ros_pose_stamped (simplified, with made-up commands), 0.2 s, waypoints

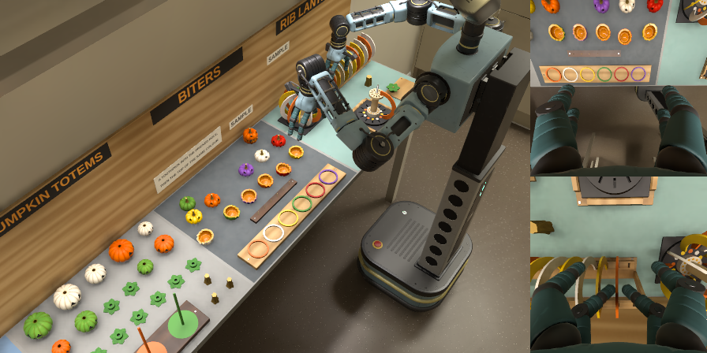R 556 -33 142, -1 0 -100, -1 100 0, 87, tips 19 -52 131, 19 51 131, -19 12 131, -19 -12 131. L 338 458 339, 0 0 -100, 0 -100 0, 112, tips 19 66 131, 19 -66 131, -19 -66 131, -19 66 131. Base. Camera -385 1499 1514, 44 -50 -75, -76 -64 -2
right_pose: {position: {x: 0.5558, y: -0.0332, z: 0.1419}, orientation: {x: 0.007, y: -1.000, z: 0.001, w: 0.003}}
right_gripper: {position: 0.0869}
right_thumb: {thumb_x: 0.0186, thumb_y: -0.0518, thumb_z: 0.1307}
right_index: {index_x: 0.0186, index_y: 0.0513, index_z: 0.1312}
right_middle: {middle_x: -0.0186, middle_y: 0.0124, middle_z: 0.1307}
right_ring: {ring_x: -0.0186, ring_y: -0.0125, ring_z: 0.1308}
left_pose: {position: {x: 0.3381, y: 0.4584, z: 0.3393}, orientation: {x: 1.000, y: 0.000, z: 0.001, w: 0.002}}
left_gripper: {position: 0.1117}
left_thumb: {thumb_x: 0.0186, thumb_y: 0.0661, thumb_z: 0.1311}
left_index: {index_x: 0.0186, index_y: -0.0661, index_z: 0.1310}
left_middle: {middle_x: -0.0186, middle_y: -0.0661, middle_z: 0.1310}
left_ring: {ring_x: -0.0186, ring_y: 0.0661, ring_z: 0.1311}
base: {forward: 0.0000, left: 0.0000, turn_left: 0.000}

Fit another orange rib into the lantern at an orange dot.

right_pose: {position: {x: 0.5562, y: -0.0331, z: 0.1343}, orientation: {x: 0.007, y: -1.000, z: 0.001, w: 0.001}}
right_gripper: {position: 0.0866}
right_index: {index_x: 0.0186, index_y: 0.0514, index_z: 0.1311}
right_middle: {middle_x: -0.0186, middle_y: 0.0124, middle_z: 0.1299}
right_ring: {ring_x: -0.0186, ring_y: -0.0124, ring_z: 0.1309}
left_pose: {position: {x: 0.3382, y: 0.4582, z: 0.3393}, orientation: {x: 1.000, y: 0.000, z: 0.001, w: 0.002}}
base: {forward: 0.0000, left: 0.0001, turn_left: 0.000}
